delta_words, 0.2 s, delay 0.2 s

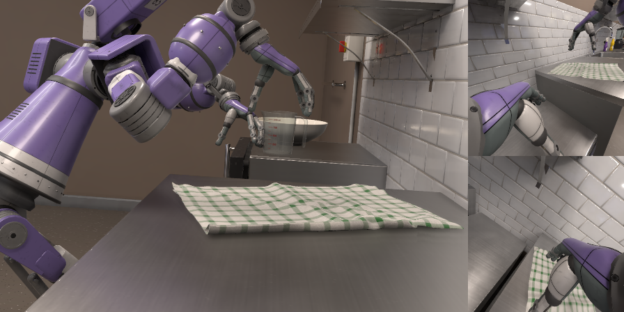R 102 65 1162, 0 100 0, 100 0 -7, 96, tips 15 -12 123, 21 104 125, 4 106 126, -13 107 122. L 19 181 1491, -13 86 -50, -86 14 48, 96, tips 15 12 123, 21 -106 124, 4 -106 125, -13 -107 122. Camera 1144, 1 15 99, 100 -6 0

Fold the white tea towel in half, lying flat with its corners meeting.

done
